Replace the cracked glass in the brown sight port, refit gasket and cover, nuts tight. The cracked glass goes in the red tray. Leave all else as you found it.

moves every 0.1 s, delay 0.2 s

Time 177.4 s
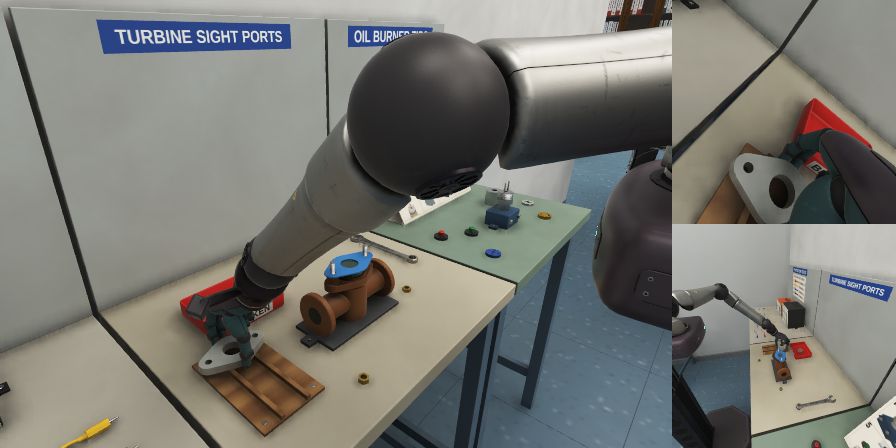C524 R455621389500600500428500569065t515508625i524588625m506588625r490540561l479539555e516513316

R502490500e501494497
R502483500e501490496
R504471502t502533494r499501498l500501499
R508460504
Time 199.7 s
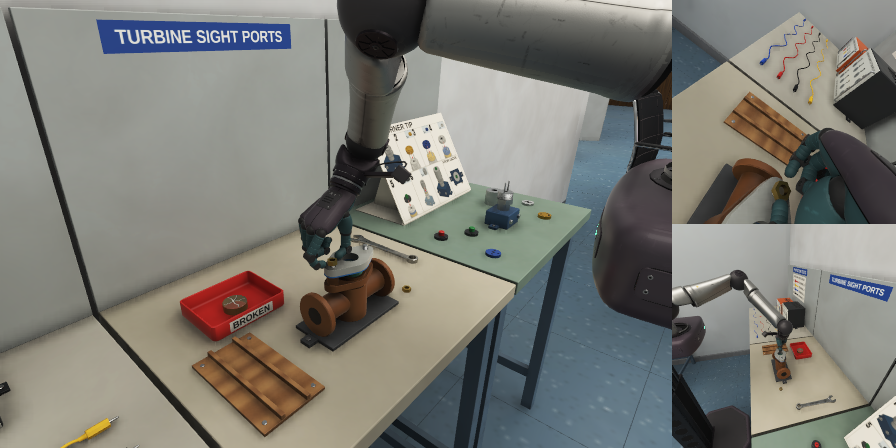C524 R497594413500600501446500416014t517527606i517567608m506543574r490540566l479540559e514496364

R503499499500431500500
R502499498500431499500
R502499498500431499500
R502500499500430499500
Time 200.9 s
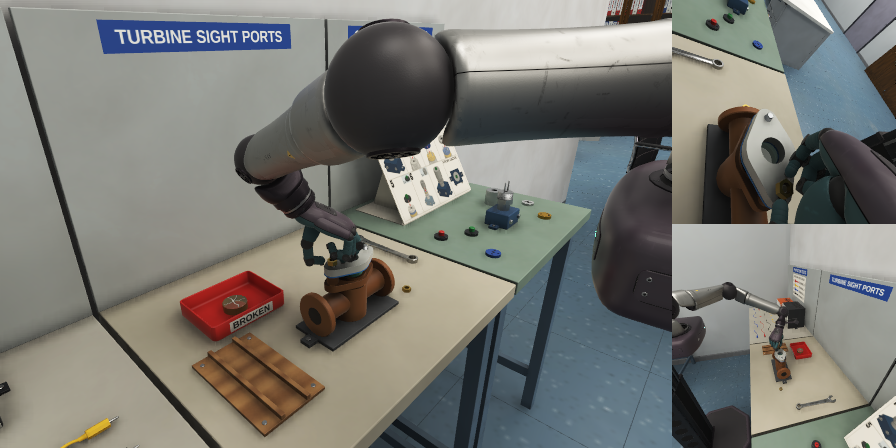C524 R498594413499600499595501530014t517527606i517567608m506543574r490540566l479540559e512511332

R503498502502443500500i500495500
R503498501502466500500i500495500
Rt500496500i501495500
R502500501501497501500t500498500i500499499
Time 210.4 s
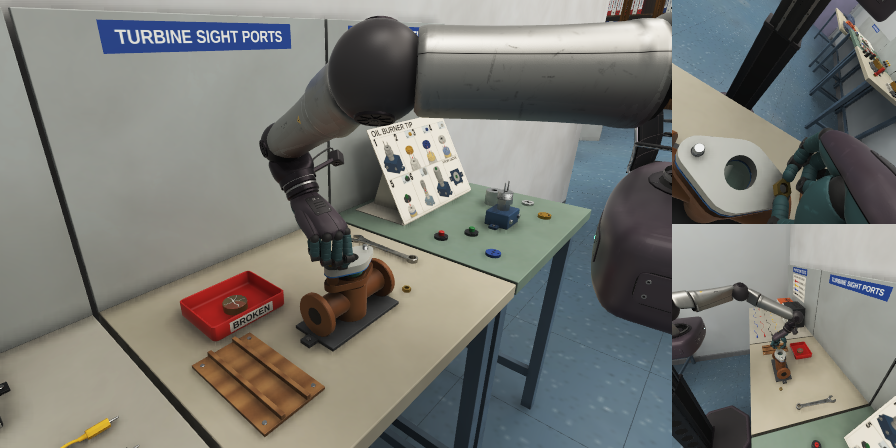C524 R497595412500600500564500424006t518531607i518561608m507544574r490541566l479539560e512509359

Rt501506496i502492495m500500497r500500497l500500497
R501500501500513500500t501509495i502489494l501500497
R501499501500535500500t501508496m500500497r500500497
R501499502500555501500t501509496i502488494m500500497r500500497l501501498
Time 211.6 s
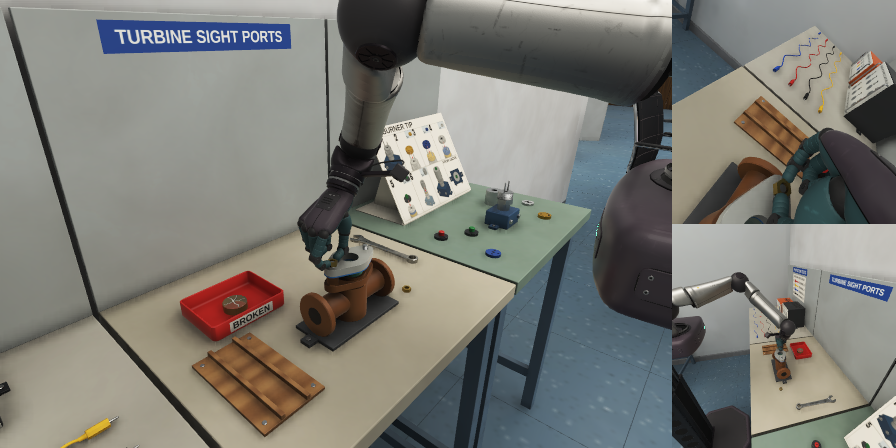C524 R497595414500600500423500436005t519532606i518560608m507544564r490542557l479540552e514493362

R502500501500569500500m500501499r500501499l500501499
R502500500500569500500e503475456
R502500500500569500500
R502500499500569500500e506481451
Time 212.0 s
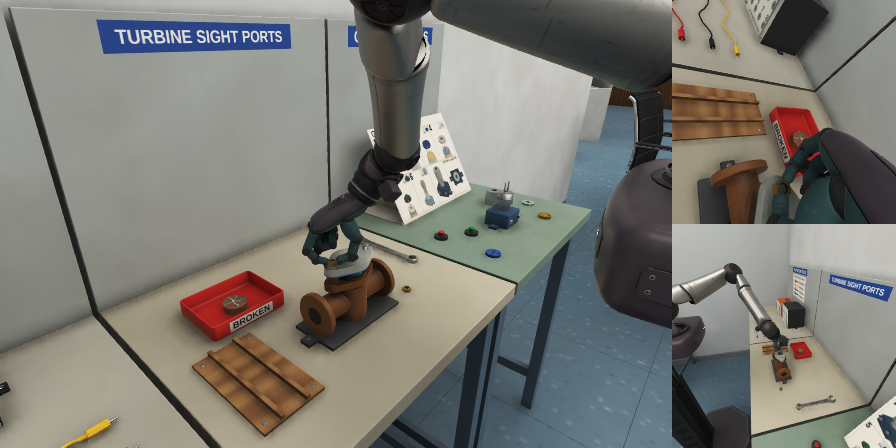C524 R498595414500600500400500505005t519532606i518560608m507545563r490542556l478541551e515486354

R502500499500569500500
R502500499501568500500
R501500499501568500500
R501500499500569500500
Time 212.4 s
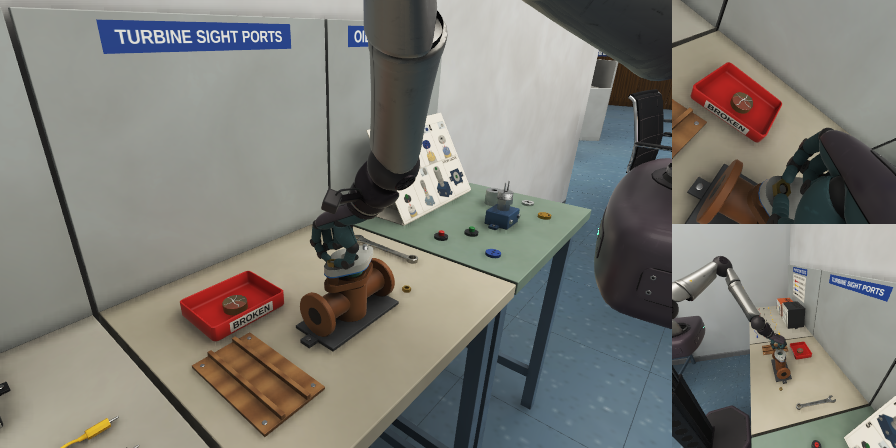C524 R499595414500600500445500584005t518532606i518560608m507545562r490542556l478542551e518476336

R500500499500569500500e501496508
R500500499500569500500
R500500499500569500500
R499500499499569500500
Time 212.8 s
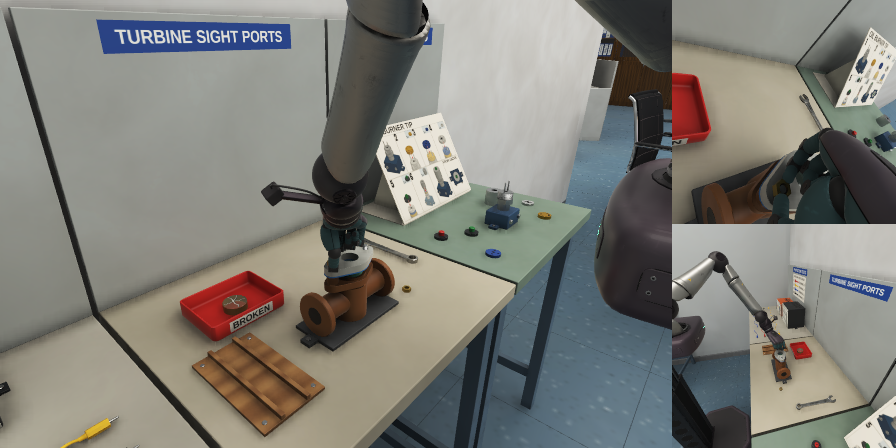C524 R499595413499600501526500597005t518532607i518559608m507545562r490542556l478542551e519474337

R499500500499569500500
R499500500499569500500t500505498i501494497
R499500500499569500500t500499500i500499500
R499500501499556500500t500498500i500502500
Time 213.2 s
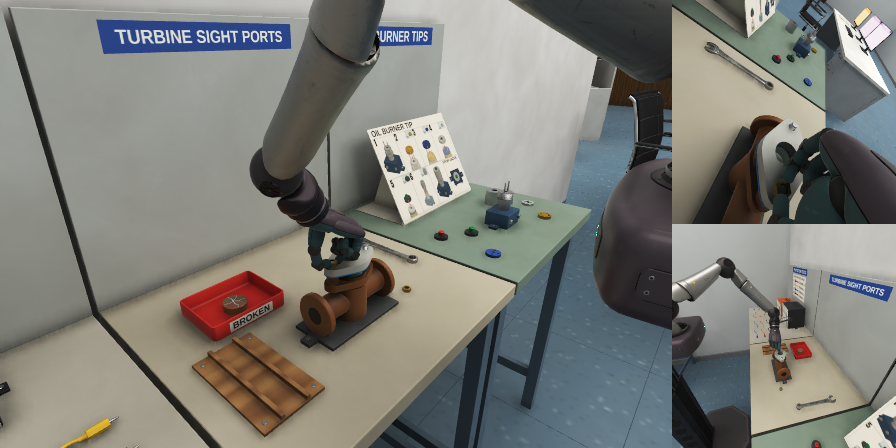C524 R499595413500600501584500554005t518532607i518560608m507545562r490542556l478542551e516480344

R499500501499533500500t500495501i499504500
R500499501t500493501i499508500m500499503r500499502l500499501
R500499501500503501500t499494500m500499506r500497503l501497503
R501499501t500499499i500503499r500499506l501498505
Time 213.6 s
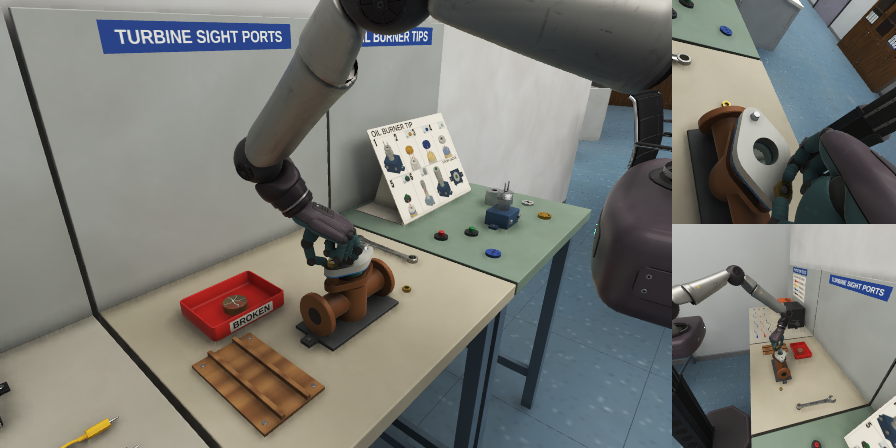C524 R498595412500600500600500497011t518528607i518563608m507545562r490542556l478542551e514488357

Rt500502499m500500506r500499504
R502499501500487500500m500500506r500500503l500500502
R502499501500464500500r500500502l500500502
R503499501500443500500r500500502
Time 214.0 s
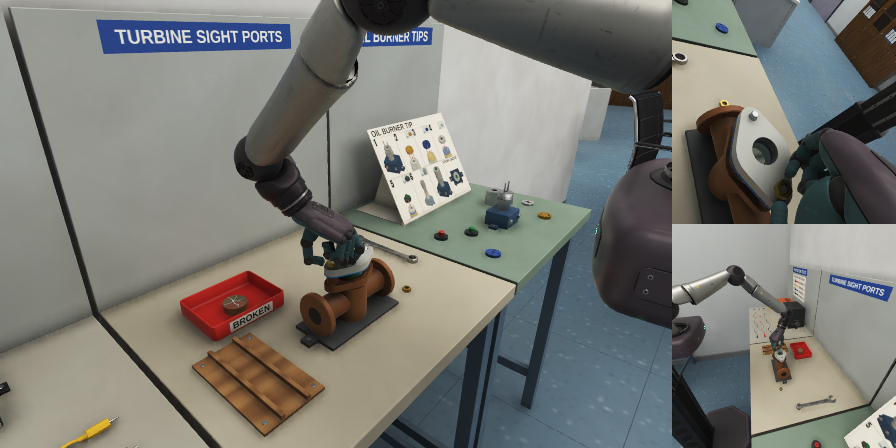C524 R498595413500600500600500499015t517526606i517567607m507544571r490540562l479539556e515488357

R502499501501432500500m499500501r500500502l501500502e506472457
R502499502501429500500r500500502
R502499502501428500500r500500502l500500502
R502499502500428500500
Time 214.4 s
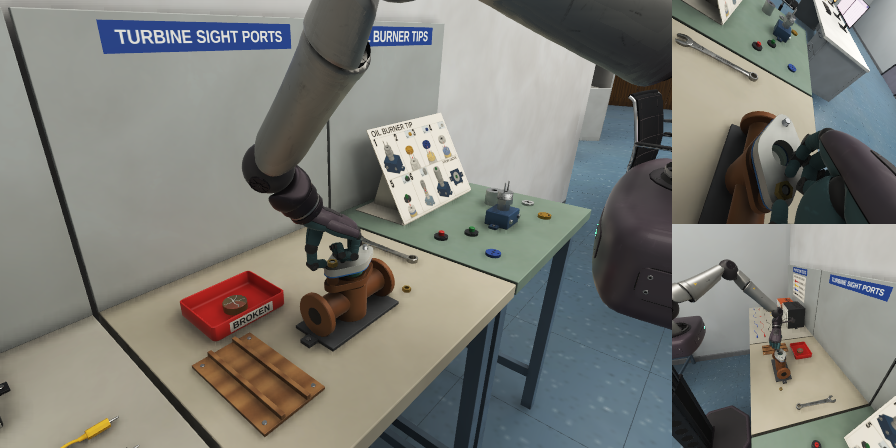C524 R499595413500600500575500566014t517527606i517567607m506544574r490540564l479539558e516479344

R501499501500428500500l500500501
R500499501501428500500
R500499501501428500500
R500499500500428500500e493517500
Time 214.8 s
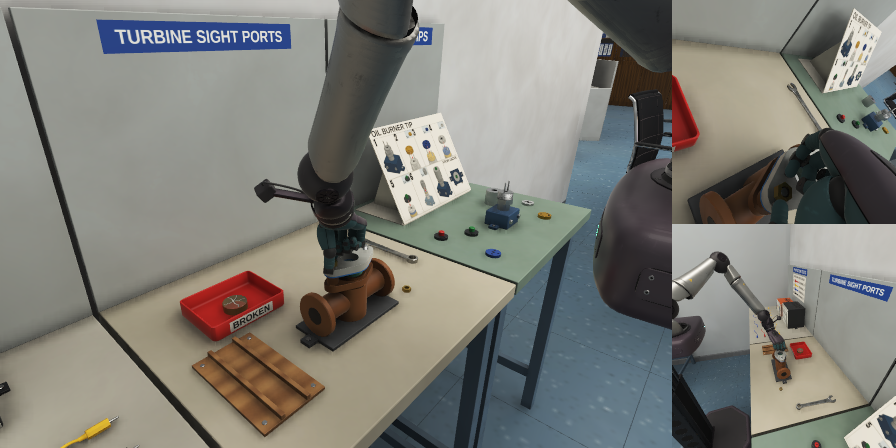C524 R498595414500600500499500600014t517526606i518567607m506544574r490540566l478539559e519473336

R501499500500428500500
R501499500499428501500
R501499500500428501500e490526541
R500499500499428501500
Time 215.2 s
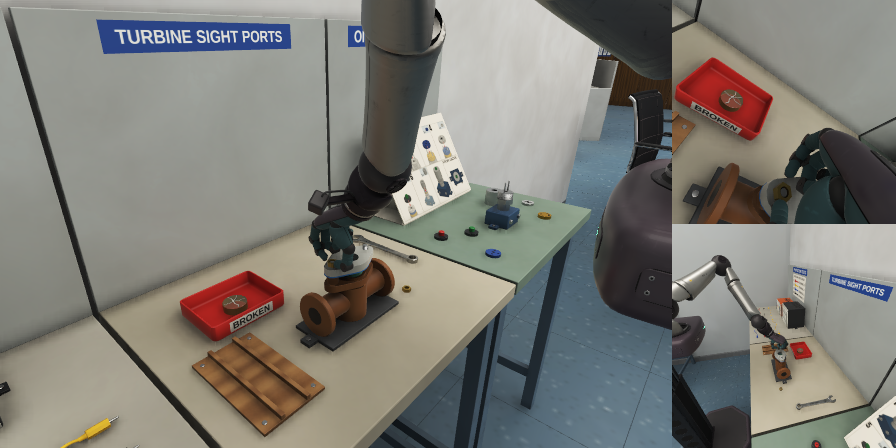C524 R498595414501600500423500563014t517526606i518567607m506544574r490540566l479539560e516479339

R501500499499428501500e495528548
R501499499499428501500
R502499499499429500500
R502499499499429500500e499532531
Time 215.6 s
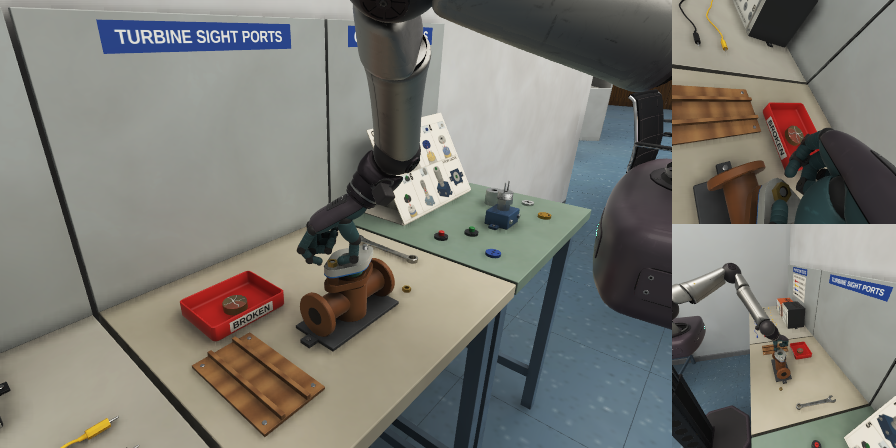C524 R497595414500600501400500493014t517526606i518567607m506544574r490540566l479539560e514486351

R502499499499428500500
R502500499499428500500
R502500499500429500500
R503500499500429500500
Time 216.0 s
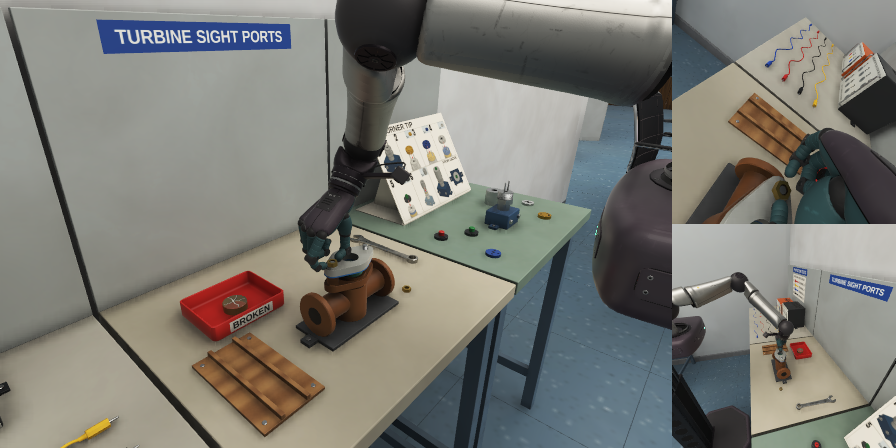C524 R497595413500600501441500419014t517526606i518567607m506544574r490540566l479539560e514496362

R503499499500429500500
R503499499500429499500
R502499499500430499500e494525475
R502500498500430499500
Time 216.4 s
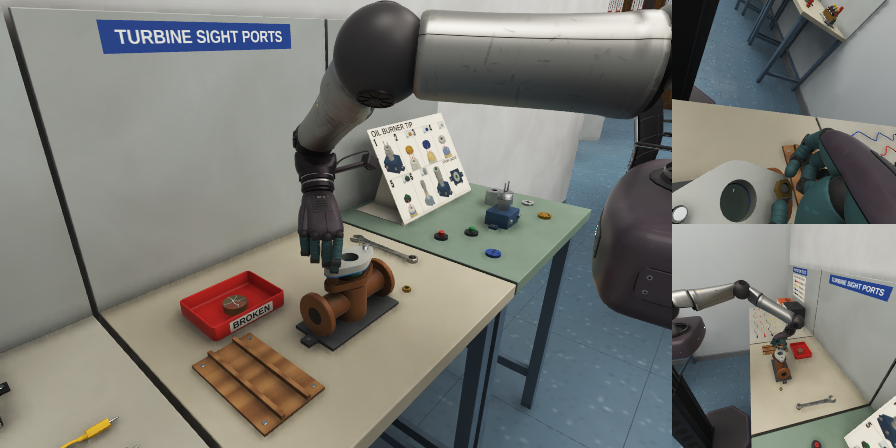C524 R498595413499600501534501406014t517526606i518567607m506544574r490540566l479539560e513507363

R503500499500429500500
R503499499500429500500t500505500i500495500
R503499500500429500500
R503499500500442499500i500495500
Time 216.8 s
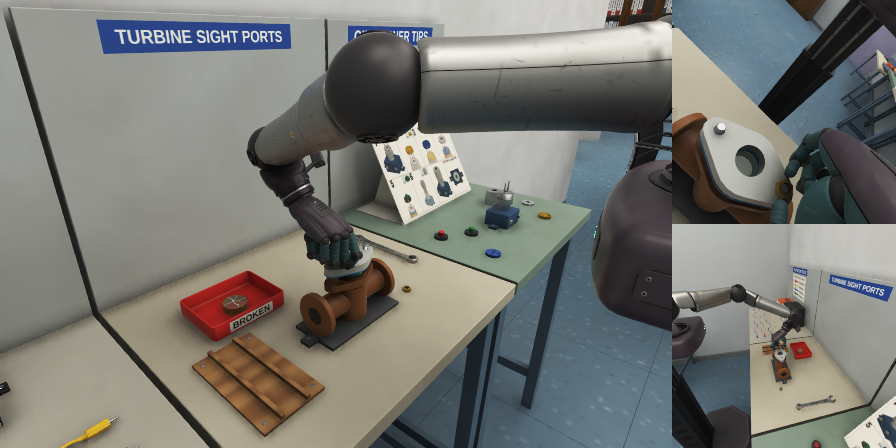C524 R498595413499600500589501455014t517527606i518567607m506544574r490540566l479539560e511512352

R502498501501465499500t500502500i501495500
R502499501501486500500i501495500
Ri501495500
Rt500501498i500497498
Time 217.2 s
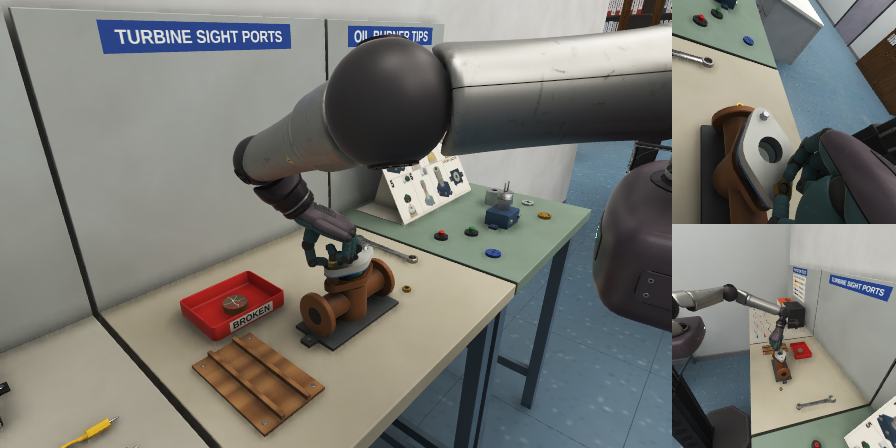C524 R498595413500600500599500515006t517531607i518561608m506544574r490540566l479539560e512513334

Rt501506497i501494496m501500497r500500497l501500498
R501500500500513500500t502513494i502489493
R500500500500535500500t503519490i504482488m500500497r500500497l501500497
R500500500500555501500t503520489i504481487m500500497r500500497
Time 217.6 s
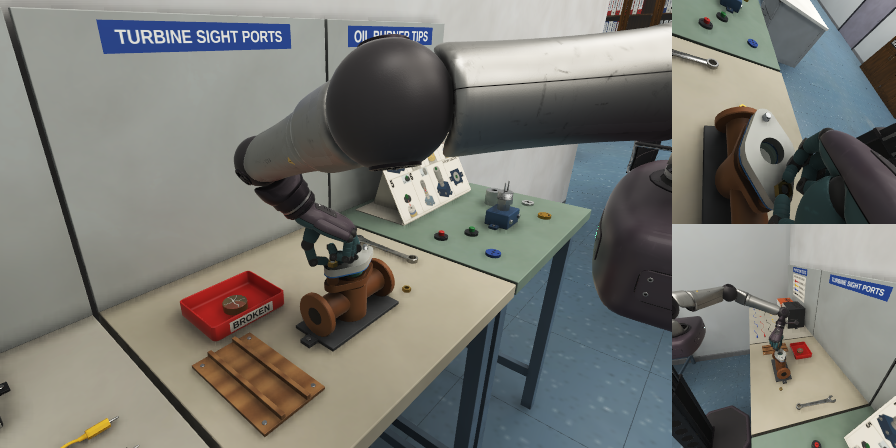C524 R498595413500600500599500513005t518532606i518560608m507544571r490540564l479539558e512513333

R500500500500566501500t503522488i505478486m500500497r500500497l501500497
R500500500499569500500m500500497r500500497
R500500501499570500500i505478485m500500497r500500497l500500498
R499500501499570500500t502522487m500500497r500501497l500500498
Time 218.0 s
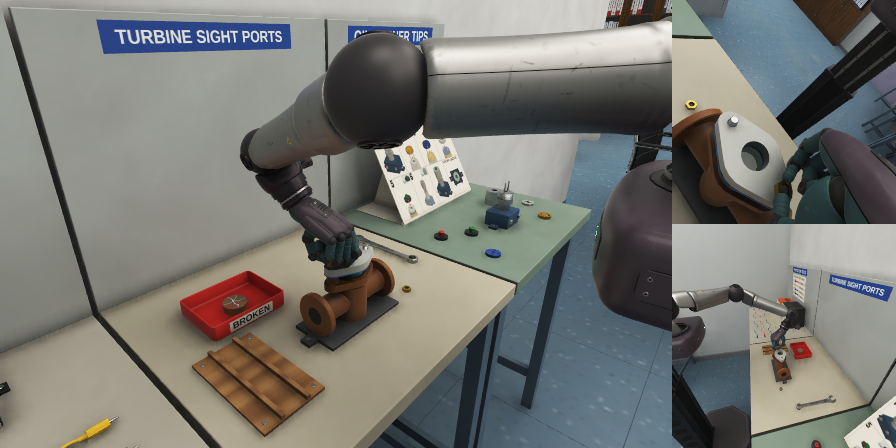C524 R498595413500600501584501445004t518532606i518560608m507544568r490540560l480539555e511512352

R499501501500570501500
R500500502499570501500m500501497l500501499
R500500502499570501500e504478511
R500501502499570501500r499501499l500501499
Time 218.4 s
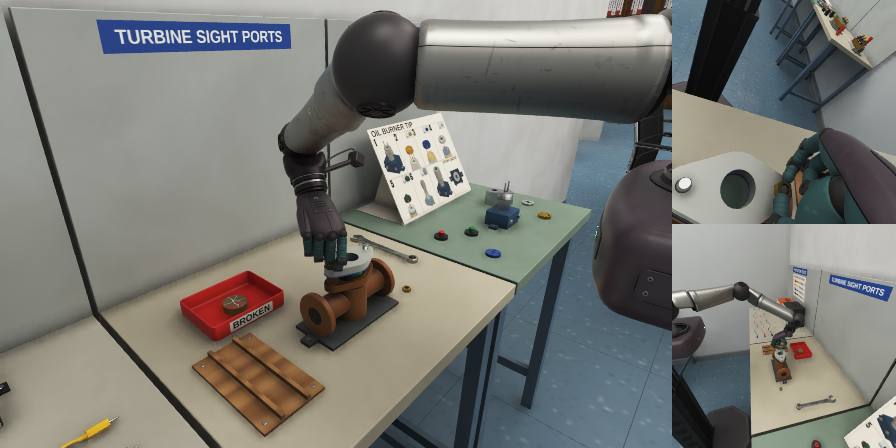C524 R497595413500600501525501403004t518533606i518560608m507544565r491541558l479539553e513508363

R500500502500570500500
R500500502500569500500
R501500502500569500500r500501499l500501499e500473480
R501500502500569501500
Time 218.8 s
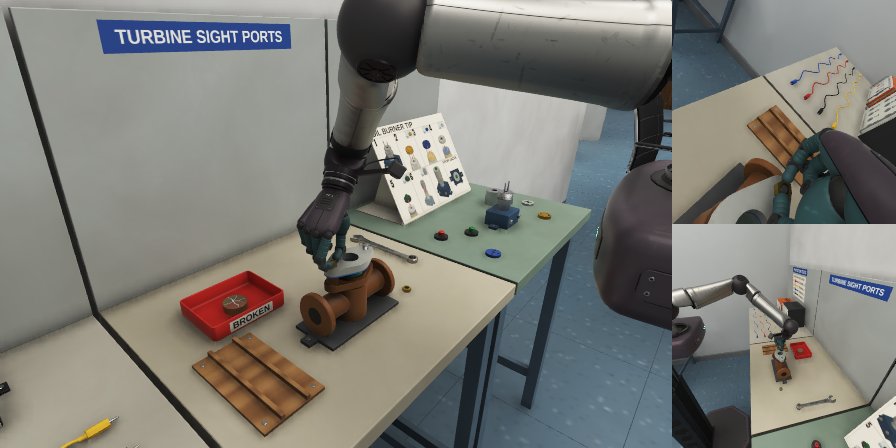C524 R497595413500600500444500417005t518533606i518560608m507545563r490541557l479540552e514499365

R501501502500570500500e500474466
R502501502500570500500
R502501502500569500500e502477454
R502501501500569500500
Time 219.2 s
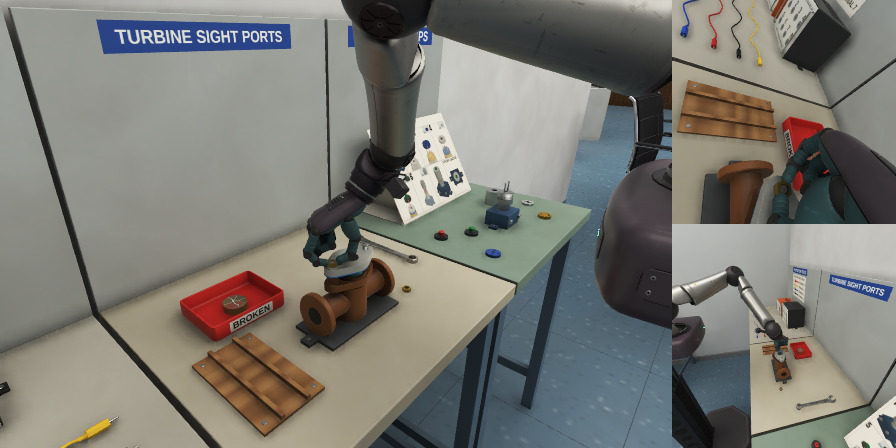C524 R498595414500600500400500497005t518532606i518560608m507545563r490542556l478541551e514487353

R502501501500569500500
R502501501500570500500
R502501501500570500500
R502501500501570500500
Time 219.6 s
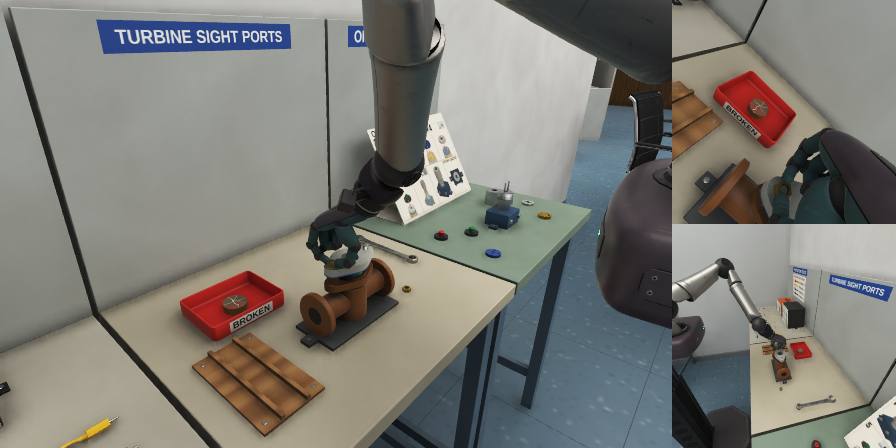C524 R498595414499600499424500565005t518532607i518560608m507545563r490542556l478541551e516480341

R502501500500569499500e505490498
R502501500500569499500
R502501500499570499500e495508518
R502501499500570500500
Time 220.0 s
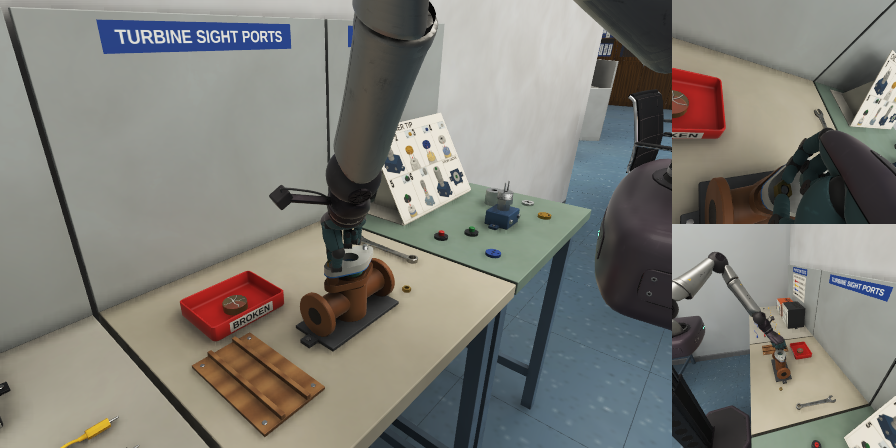C524 R499595413499600500508500600005t517532607i518560608m507545563r490542556l478541551e519473336

R501501499499570500500
R501501499499567500500e490527536
R500501499499563500500
R500500499499557499500
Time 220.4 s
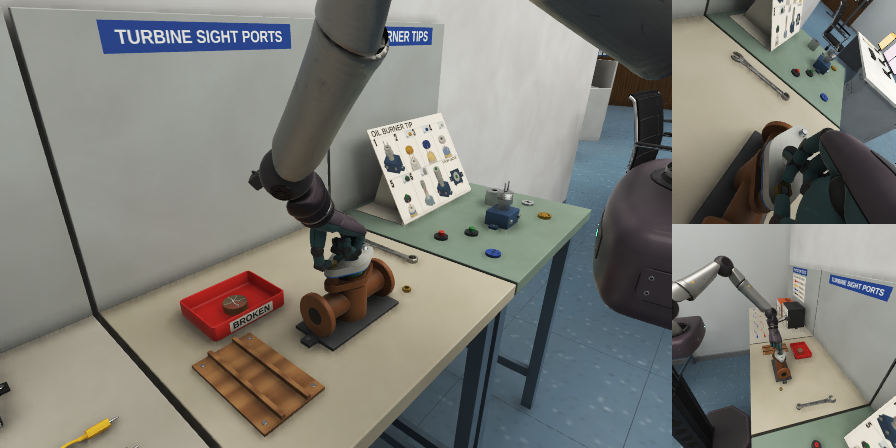C524 R499595413499600501580500560005t516532607i518560608m507545563r490542556l478541551e516480345

R500500499499550499500
R500500499499543500500
R500500499499536500500
R500500499500530500500
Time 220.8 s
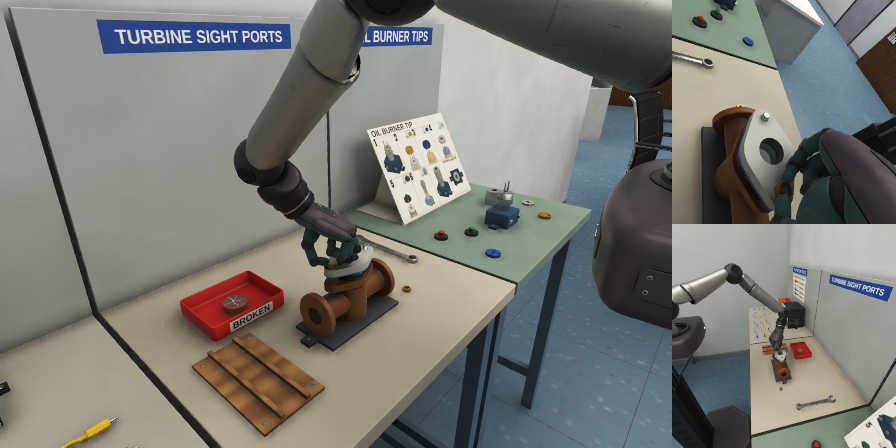C524 R498595413500600500600500507005t516533607i518560609m507545563r490542556l478541551e515486355

R500501499500524500500
R500501499500518501500
R500501499499514501500
R500501499499509501500t508522486r500501500l500501500
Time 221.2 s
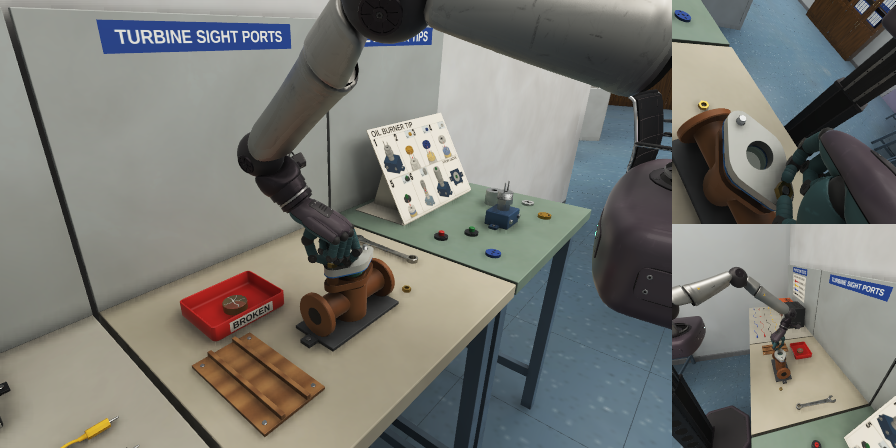C524 R498595413500600501596500472005t514533607i519560609m507545563r490542556l478541551e515490363

hold
R500501498500502500500
hold
hold
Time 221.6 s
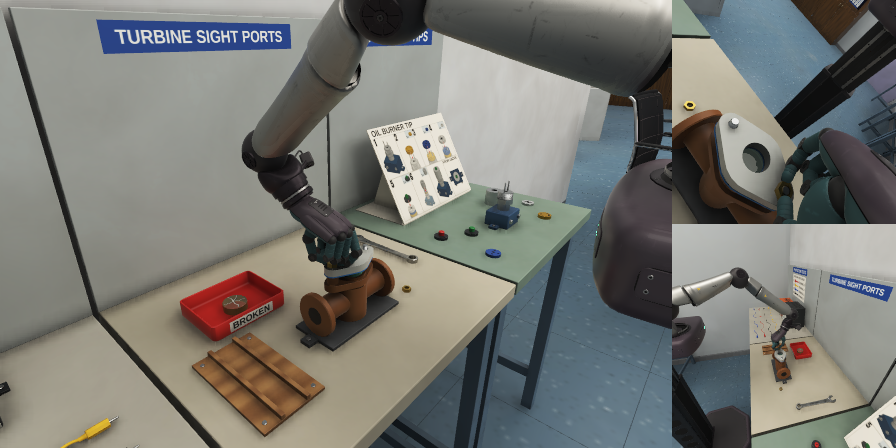C524 R498595413500600500593500462005t513533607i519560609m507545563r490543556l478542551e516490366

hold
R501499500500500500500
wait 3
Rt510523486
hold
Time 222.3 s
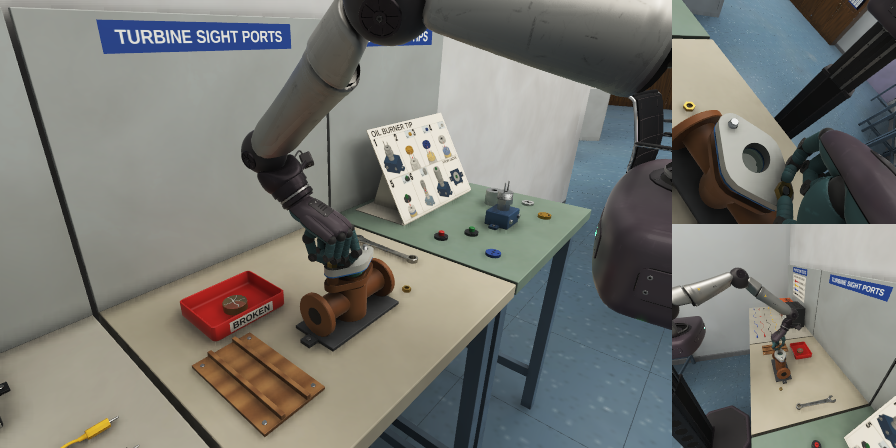C524 R498595413500600500593500462005t513532607i519560609m507545563r490543556l478542551e516490366

hold
hold
R501500499500494500500t507517491i503483490
R500501499500487500500t502505498i500495498
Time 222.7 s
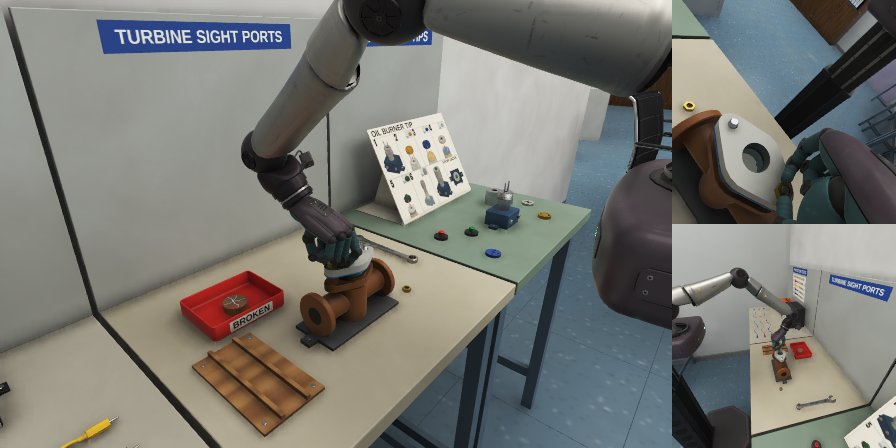C524 R498595413500600500593500462005t514532607i519560609m507545563r490543556l478542551e516490366

R500500499500481500500t500499500i500501500
R500500498500480500500t500496500i501504500
R500497499500485500500t499494500i500507500m500500501
R501494500t501492500i499509499m500499505r500500503l500500503
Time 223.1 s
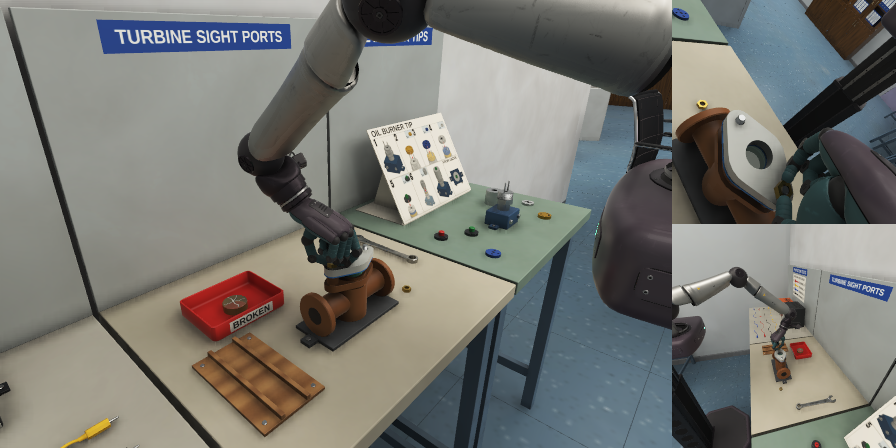C524 R498595413500600500597500477006t514532607i518561609m507545563r490543556l478542551e515490363

R502489502500497500500t502496500i499505499m500498507r500499504l501498505
R504486502500497500500t502500499i499501499m500499507r500498507l501497506
R508480506500489500500t502501500m500500506l500499503
R515476511500479501500r500500503l500500502
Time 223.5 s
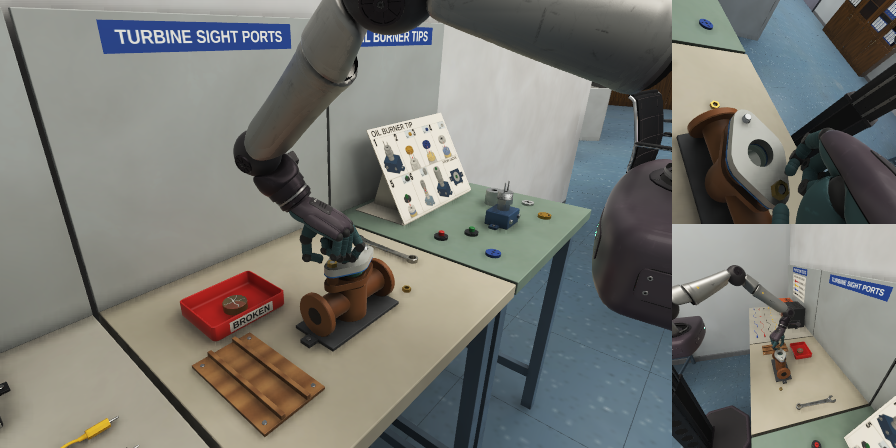C524 R498592413500600500599500487016t516525607i517569608m507543570r490542561l478540556e515487360

R528476521500466501500r500500502l500500502
R539480529500457500500m500500501l501499502
R547488535501451499500
R549496537501449499500r500499501
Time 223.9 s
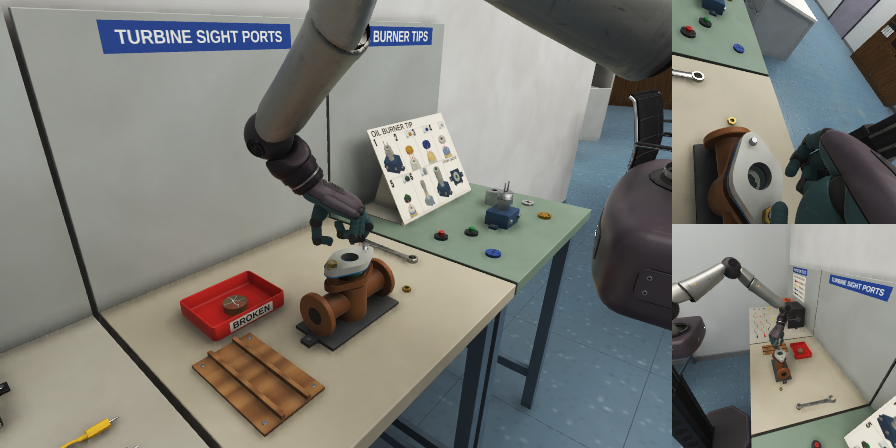C524 R506585419499600500598501522016t517525607i517568608m507543573r490541565l478539559e518476354

R549507537501449500500
R548515536500449500500
R545526534501449500500
R540534531501449500500
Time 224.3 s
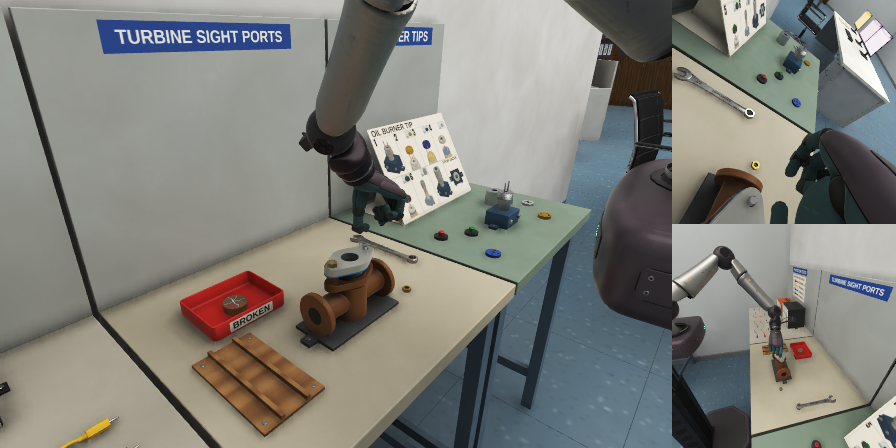C524 R520585430500600500573500569016t517525607i517568608m507543574r490540566l479539559e521468353

R534544525501449500500
R528550520500449500500
R522555515500449500500e479581522
R517556511500450501500e484593521
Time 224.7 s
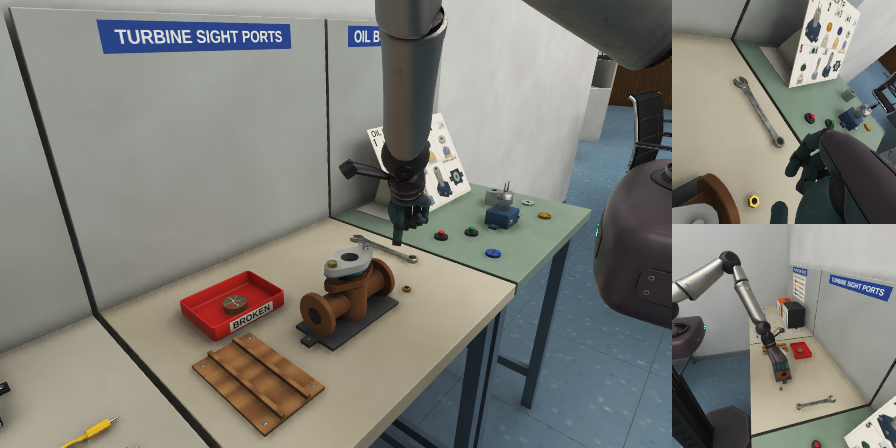C524 R533597441500600500519500598016t517525607i517568608m507543574r490540566l479539559e520473360

R512553507500450501500
R508546503500450501500
R506535502500456501500e508564524
R504524500500464501500e510548520
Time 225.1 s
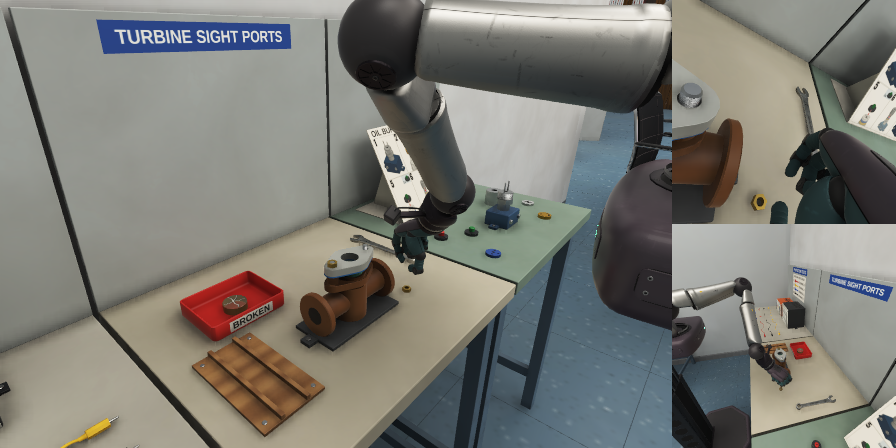C524 R538618445501600500452501588016t517525607i517568608m507543574r490540566l479539559e515508370

R502514500500478501500
R501506500500489501500
R501501500500497501500
hold
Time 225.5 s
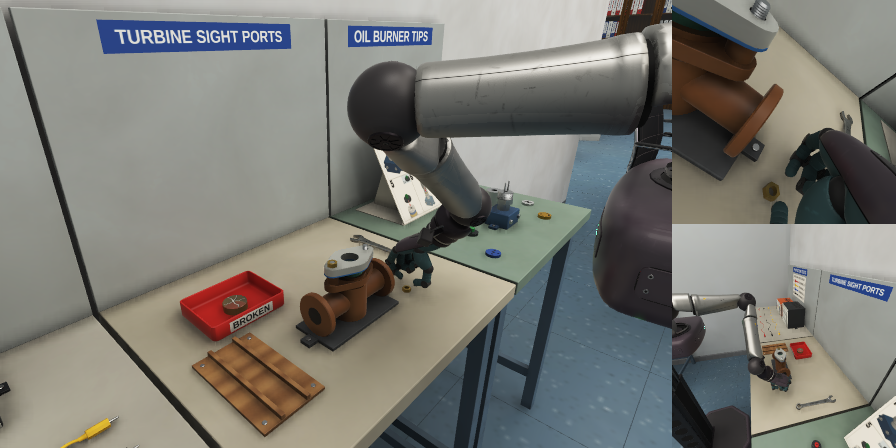C524 R539624445500600500426500568016t517525607i517568608m507543574r490540566l479539559e517520375

hold
R501500500
hold
R500500499
R500500499
hold
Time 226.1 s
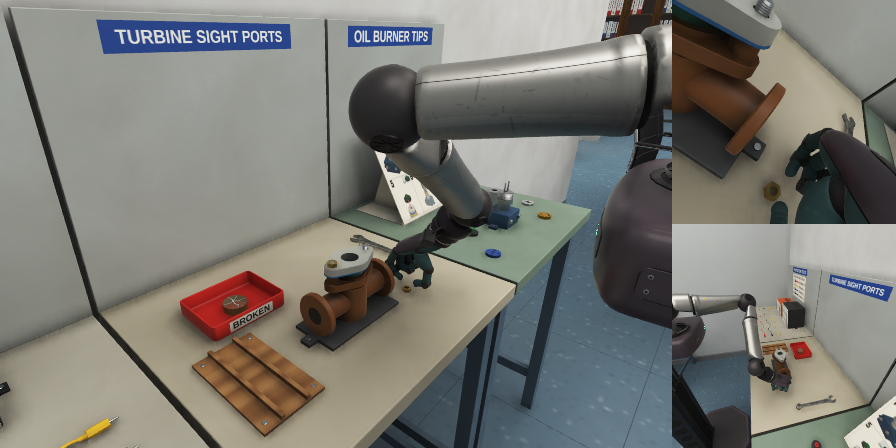C524 R539624445500600500426500567016t517525607i517568608m507543574r490540566l479539559e517520375

hold
R500503499500496500500
R499507498500494500500
R499509499500494500500
R500509499
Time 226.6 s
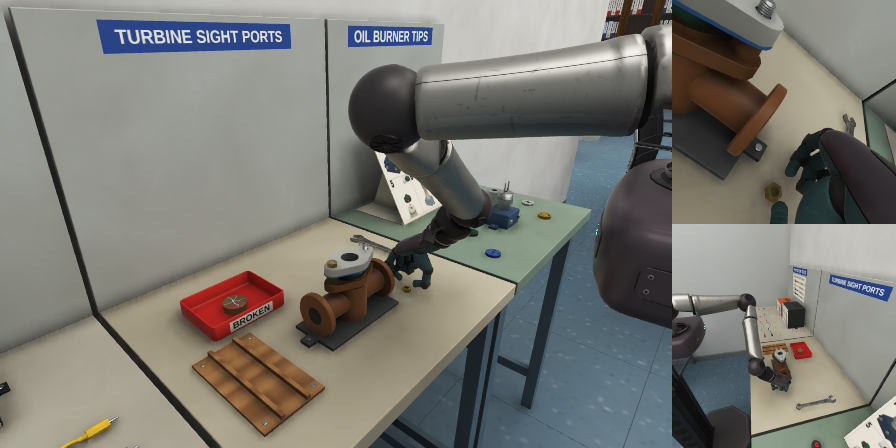C524 R539625445500600500425500567016t517525607i517568608m507543574r490540566l479539559e517521375

R500507500
R501505500t501505499i501495500
R501503500
Ri500495500
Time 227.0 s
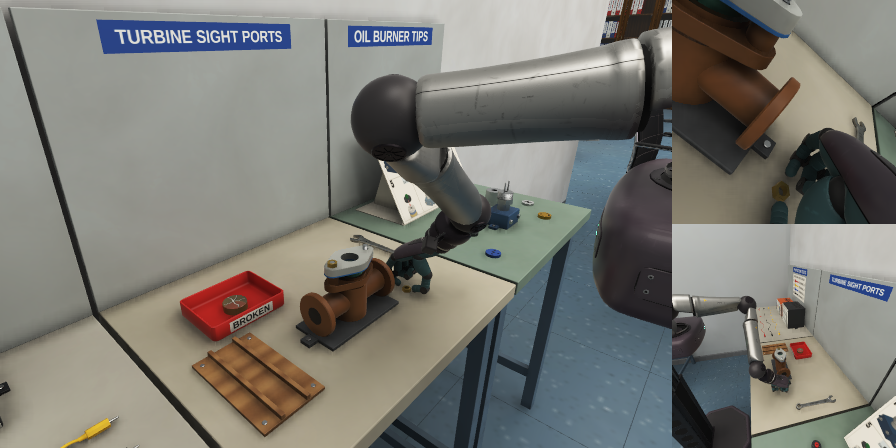C524 R538628445500600500422500563015t517525607i517568608m507543574r490540566l479539559e518524376

R501501499t500502500i500495500
Ri501495500
Rt500502500i501495500
Rt500500499i500499499
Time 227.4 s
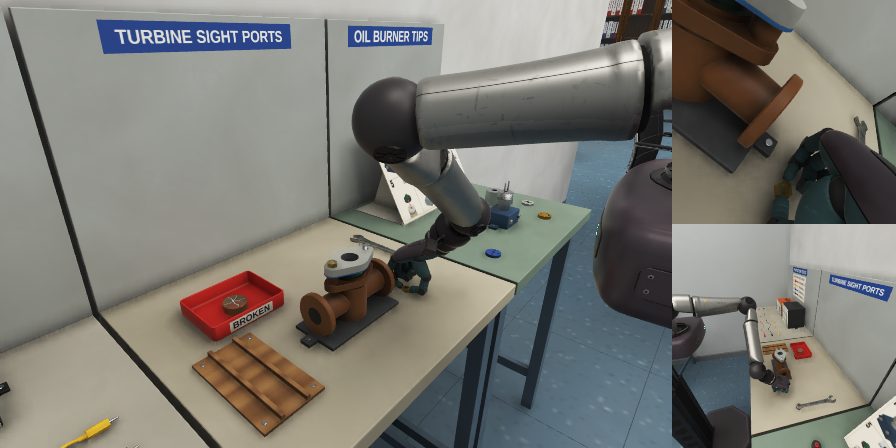C524 R538629445500600500422500563007t518530606i518562608m507543574r490540566l479539559e518524376

Rt501504498i501496497m500500498r500500498l500500499
Rt501509496i501492495m500500497r500500497l500500497
Rt501509496i502491495m500500497r500500497l501500497
Rt500510496i502489495m500500497r500500497
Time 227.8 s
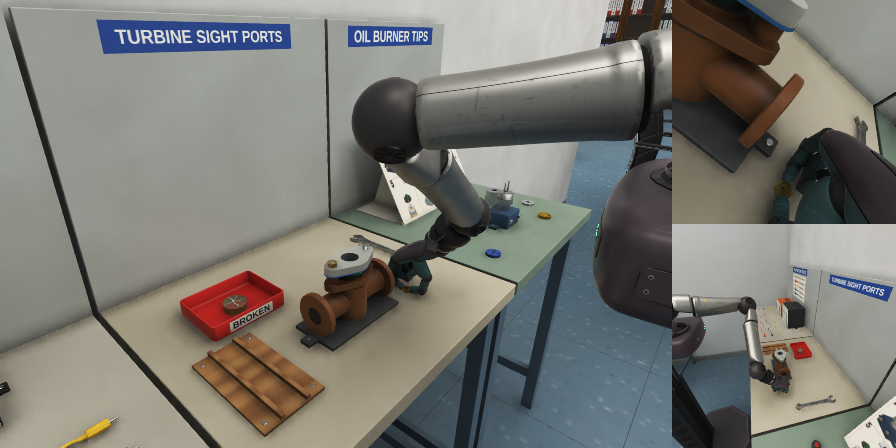C524 R538629444500600500422500563006t518531606i518560607m507543573r490540565l479539559e518524376

Rm500500497r500500497l501501498
R501498500m500500497r500500497l500500498
R501495500i502488494m500500497r500500497l500500498
R501490500500492500500t501510495m500500497r500501497l500500498e500501500
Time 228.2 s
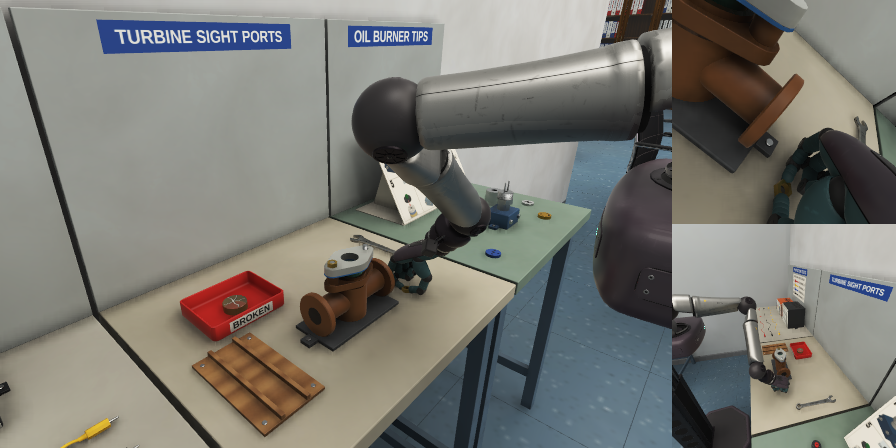C524 R538629444500600500422500563004t518532606i519560608m507543569r490540561l479539556e518524376

R501485500500479500500e503506505
R500480500500462500500m500500497l500501498e508512513
R500475500500447500500m500501498r499501499e512515520
R500470499500437501500e515517523
